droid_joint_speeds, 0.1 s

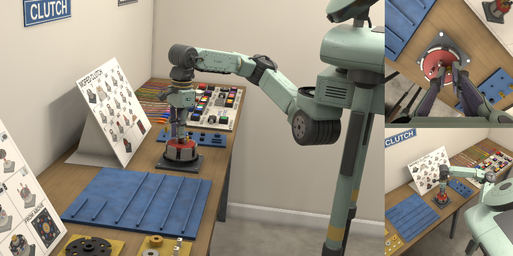R joints 48 103 -72 114 -70 100 11, 633 88 921, 0 0 -100, 86 -50 -1, 14. Torso joints 581. Base. Camera -13 1371 1426, 40 -86 -32, -89 -44 6

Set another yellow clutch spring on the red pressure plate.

[0.00, 0.00, 0.00, 0.00, 0.00, 0.00, 0.00, 0.78, 0.000, 0.000, 0.000, 0.00]
